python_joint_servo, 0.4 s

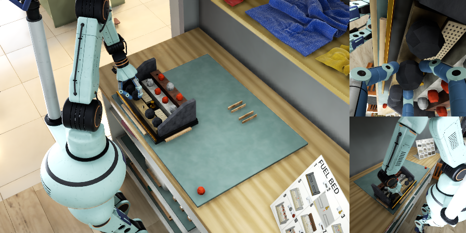R joints -48 28 122 -33 45 91, 289 210 89, 9 -38 -92, 96 -23 18, 39, tips 0 -24 147, 24 14 146, -26 16 146. Torso joints 309. Base. Camera -273 -1142 1436, 34 61 -72, 85 -53 -5
arm.servo_j([-0.833, 0.495, 2.134, -0.575, 0.783, 1.584])
arm.gripper.move(0.039)
arm.move_thumb(0.000, -0.024, 0.147)
arm.move_index(0.024, 0.014, 0.146)
arm.move_middle(-0.026, 0.016, 0.146)
torso.move(0.309)
base.move(0.000, 0.000, 0.000)

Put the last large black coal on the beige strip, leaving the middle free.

arm.servo_j([-0.827, 0.525, 2.134, -0.587, 0.753, 1.597])
arm.gripper.move(0.024)
arm.move_thumb(0.000, -0.016, 0.144)
arm.move_index(0.014, 0.010, 0.142)
arm.move_middle(-0.013, 0.009, 0.142)
